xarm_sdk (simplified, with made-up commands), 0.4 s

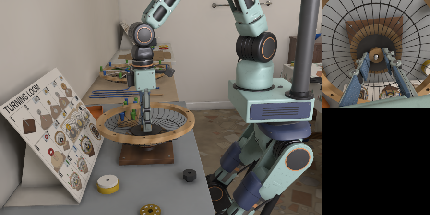R 427 178 105, 0 0 -100, -18 98 0, 35. Base. Camera 384 1102 487, -1 -94 -34, -100 2 -3
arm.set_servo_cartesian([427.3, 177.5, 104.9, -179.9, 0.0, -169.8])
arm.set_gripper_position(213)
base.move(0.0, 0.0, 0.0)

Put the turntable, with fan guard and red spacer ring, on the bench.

arm.set_servo_cartesian([426.4, 174.7, 172.3, -179.9, 0.1, -169.8])
arm.set_gripper_position(150)
base.move(-0.1, 0.0, 0.0)
